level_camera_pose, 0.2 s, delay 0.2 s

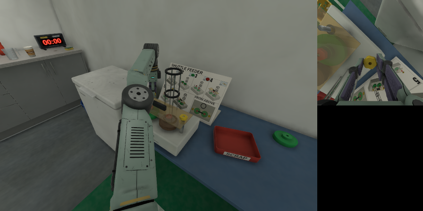R -34 403 676, 1 100 -1, -8 1 100, 34. Base. Camera 514, 0 59 80, 100 0 0
R491601419501600499492501600034 B500500500

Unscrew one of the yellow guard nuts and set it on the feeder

R493614421501600500514500599024
